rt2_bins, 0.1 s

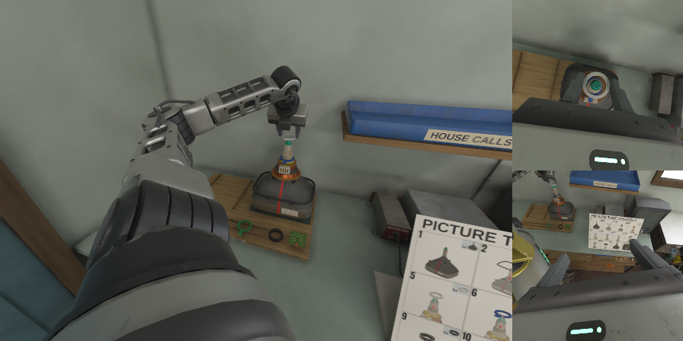R 211 -179 590, 57 61 -55, 81 -52 26, 110. L 432 609 320, 41 43 -81, 73 -69 0, 47. Base. Head 66 31. Camera 77 82 547, 35 78 -51, 91 -41 0

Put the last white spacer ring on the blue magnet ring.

0 128 128 128 128 128 128 0 129 128 122 128 128 128 169 128 128 128 128 128
